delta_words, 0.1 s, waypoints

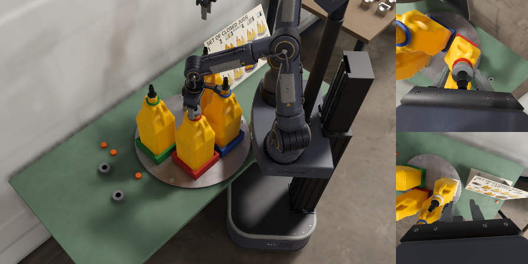R 32 1129 1421, 0 100 0, 40 0 92, 37. L -16 1250 1002, 0 100 0, -35 0 -94, 62. Base. Camera 1620, 0 81 58, 100 0 0

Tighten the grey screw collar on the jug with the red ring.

R right 0 tipaway 0 L left 1 tipaway 0 B500500501
